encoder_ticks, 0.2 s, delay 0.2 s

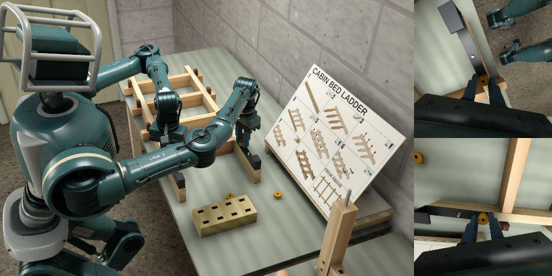R joints 89 -6 -81 41 83 -95 -152, 577 27 79, 0 0 -100, -32 95 0, 24. L joints 94 22 -88 120 95 -91 152, 324 29 80, 0 1 -100, -82 58 0, 24. Torso joints 268. Base. Camera 66 -1011 964, 28 75 -60, 94 -35 0
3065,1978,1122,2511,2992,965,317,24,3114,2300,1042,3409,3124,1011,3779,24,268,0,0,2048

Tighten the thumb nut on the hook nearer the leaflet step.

3065,1978,1122,2511,2992,965,774,0,3105,2300,1049,3410,3117,1002,3326,0,268,0,0,2048
